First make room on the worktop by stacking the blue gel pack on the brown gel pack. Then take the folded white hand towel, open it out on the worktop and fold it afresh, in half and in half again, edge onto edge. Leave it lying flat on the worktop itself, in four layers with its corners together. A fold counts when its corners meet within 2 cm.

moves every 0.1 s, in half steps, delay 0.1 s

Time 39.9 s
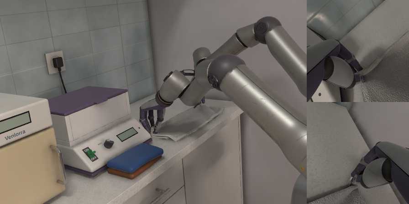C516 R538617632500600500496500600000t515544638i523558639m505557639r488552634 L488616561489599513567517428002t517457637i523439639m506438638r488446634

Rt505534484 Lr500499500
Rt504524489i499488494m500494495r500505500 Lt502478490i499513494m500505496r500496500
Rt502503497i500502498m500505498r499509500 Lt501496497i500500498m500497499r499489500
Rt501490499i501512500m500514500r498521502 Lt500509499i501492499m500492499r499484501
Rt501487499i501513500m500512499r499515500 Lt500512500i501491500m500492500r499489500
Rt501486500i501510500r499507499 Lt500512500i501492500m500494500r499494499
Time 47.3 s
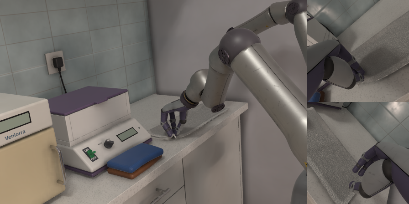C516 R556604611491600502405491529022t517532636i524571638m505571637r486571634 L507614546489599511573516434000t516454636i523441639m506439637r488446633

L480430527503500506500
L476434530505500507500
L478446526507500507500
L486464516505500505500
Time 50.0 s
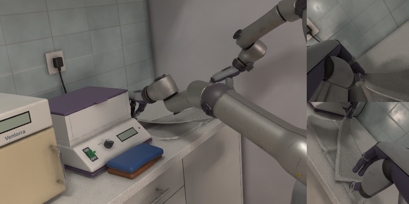C516 R558606597487599504403486521022t517532636i524571638m505571637r486571634 L468606578468589533563546437000t516454636i523441639m505439637r488447633

hold
hold
R490520487498504502500t500501501i500499500m500499501r500499500
R480540475499510504500t500503499i500497499m500499500
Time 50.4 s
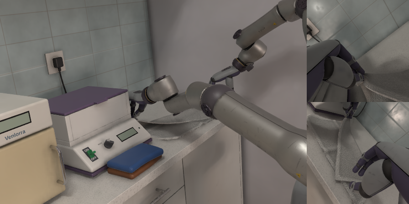C516 R557606596486599504403486522022t517532636i524571638m506571637r486571634 L468606579467588533562547437000t516454636i523441639m505439637r488447633

R477548471501514506500t500501500i500499500m500499500
R480544473501512506500
R487534484501508504500
R495524495
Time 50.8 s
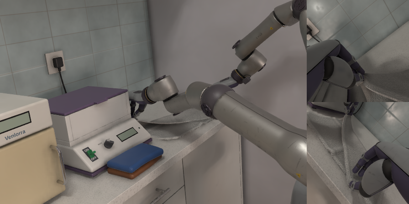C516 R553616590483598505406483530020t517533636i524570638m505570638r487570634 L468606579467588533562547437000t516454636i523441639m505439637r488447633

R500518500
R500516500
R500510500
hold
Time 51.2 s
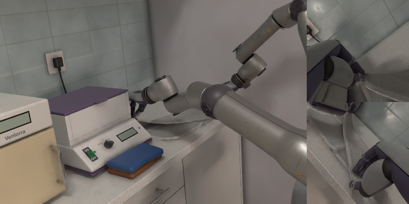C516 R553619590483598505407482531019t517534636i524570638m506570638r487570634 L468606579467588533562547437000t516454636i523441639m506439637r488447633

hold
hold
Rt499498501
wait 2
Rt500503501i499494500m500495500r501494500
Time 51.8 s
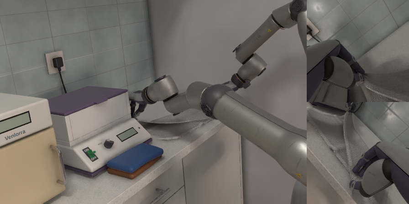C516 R553619590483598505406482531019t517534636i524570638m506570638r487570634 L468606579467588533562547437000t516454636i523441639m505439637r488447633

hold
Rt500504500i499494500m500495500r501494500
Rt500506500i499494500m500495500r501494500
Rt500505500i499493500m500495500r501494500
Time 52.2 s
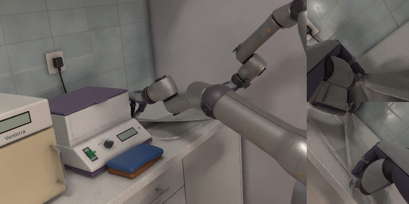C516 R553619590483598505406483531011t517537637i524564639m505565638r487564634 L468606579467588533562547437000t516454636i523441639m505439637r488447633

Rt500505500i499493499m500495500r501494499
Rt500506500i499492499m500495500r501494499
Rt500506499i499492498m500494499r501494500
Rt500507499i500497499m500494499
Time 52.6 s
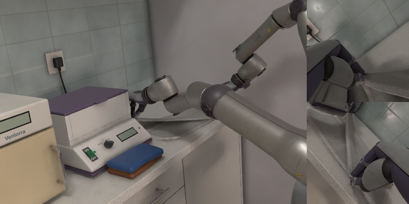C516 R553619590483598505407482531003t517541638i523559639m506561639r488556633 L468606579467588533562547437000t516454636i523441639m505439637r488447633

Rt500503499m500493499
Rt500509498i499493498m500497499
Rt502520493i499485495m500494497
Rt503531487i498479492m500491495
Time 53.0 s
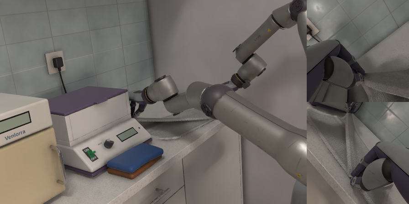C516 R553619590483598505407482531001t517541638i523559639m505559639r488553634 L468606579467588533562547437000t516454636i523441639m506439637r488447633

Rt504534484i498477490m500489494
R500502502
R499488506
R496470511
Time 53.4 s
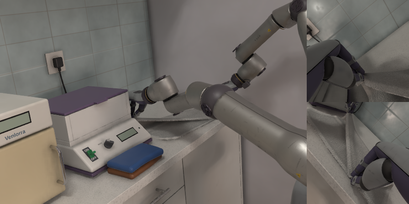C516 R552619590483598505406482531000t517542638i523558639m506557638r488553634 L468606579467588533562547437000t516454636i523441639m505439637r488447633

R494454513
R492450513
R494458511
R497472507
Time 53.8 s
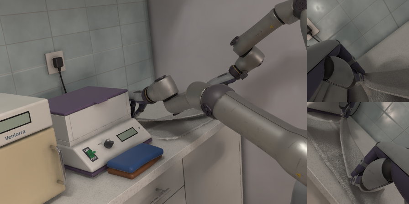C516 R551610593483598505406482531000t517542638i523558639m505557638r488553634 L468606579467588533562547437000t516454636i523441639m506439637r488447633

hold
hold
hold
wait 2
R501486510500500498500 L504488497
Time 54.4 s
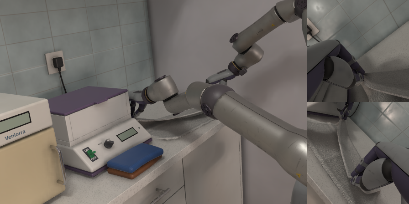C516 R551607594483598505406482531000t517542638i523558639m505557638r488553634 L468606579467588533562547437000t516454636i523441639m505439637r488447633

R503470520499500496500 L509472493500500498500
R505446536499502496500 L518448487497498496500
R507426549499502494500 L526432482495496497500
R508416555499502492500 L529422479495496497500
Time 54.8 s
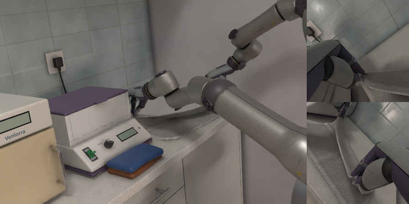C516 R551601598485599505406484531000t517542638i523558639m506557638r488553634 L470600577468589533563546438000t516454636i523441639m506439637r488447633

R509414557499502492500 L531420475495498495500
R508414551499502494500 L537420474493498493500
R506416544499504494500 L540418470493496493500
R507418533499504494500m500491495 L545418465493496493500
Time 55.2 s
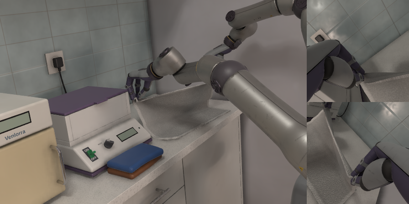C516 R553582610490599504406489532000t517542638i523558639m505557638r488553634 L477583572470591529566541437000t516454636i523441639m505439637r488447633

R506420525499504496500 L548416458493496493500
R507422521497504496500 L553418460491498493500
R509424519497504496500 L556418457491496491500
R517432508499504494500 L560428455490496489500
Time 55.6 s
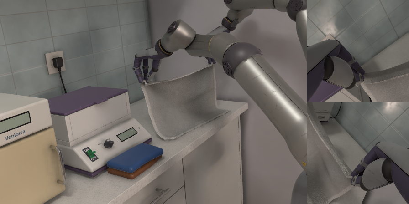C516 R555564616494600502407493535000t517542638i523558639m505557638r488553634 L487565564474594524570535437000t516454636i523441639m506439637r488447633

R527442492499504494500 L563440450490494487500
R538450480497506494500 L570448443488492486500
R547460473497508494500 L574458440485492484500
R551468464497508496500 L578468438485494482500
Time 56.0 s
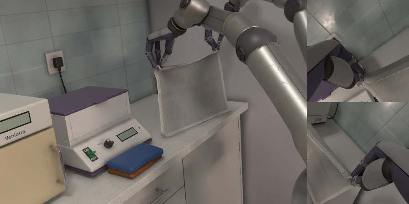C516 R560552615498600501408498539000t517542638i523558639m505557638r488553634 L501552553482597516575524438000t516454636i523441639m505439637r488447633

R553482462497508496500 L576482442485494482500
R558500457500506498500 L574500440485492484500
R560518455500506498500 L572518443486494486500
R547540463 L556540455490496489500
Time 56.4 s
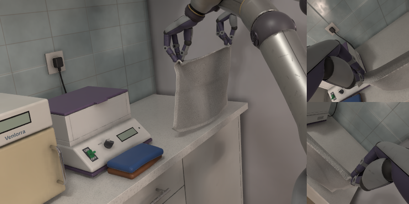C516 R572547607500600500410500544000t516542638i523558639m506557638r488553634 L519548539494600505580508441000t516454636i523441639m505439637r488447633

R531558477500502500500 L538558472495498493500
R516554487 L520556483497498494500
R507540495 L509542493
R500522500 L502522498
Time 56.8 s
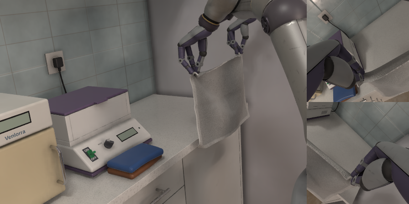C516 R580558601500600500411500546000t516542638i523558639m506557638r488553634 L528558532500600501582501442000t516454636i523441639m505439637r488447633

hold
hold
hold
hold
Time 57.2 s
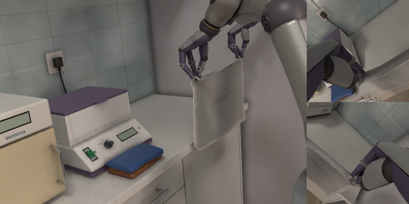C516 R580560601500600500411500546000t516542638i523558639m505557638r488553634 L528561532500600500582500442000t516454636i523441639m506439637r488447633

hold
hold
hold
hold
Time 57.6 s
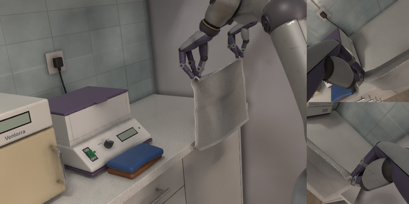C516 R580560601500600500411500546000t516542638i523558639m506557638r488553634 L528561532500600500582500442000t516454636i523441639m505439637r488447633

hold
hold
hold
hold
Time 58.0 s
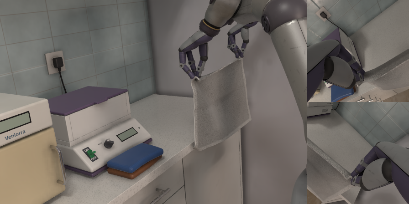C516 R580560601500600500411500546000t516542638i523558639m505557638r488553634 L528561532500600500582500442000t516454636i523441639m506439637r488447633

hold
hold
hold
hold
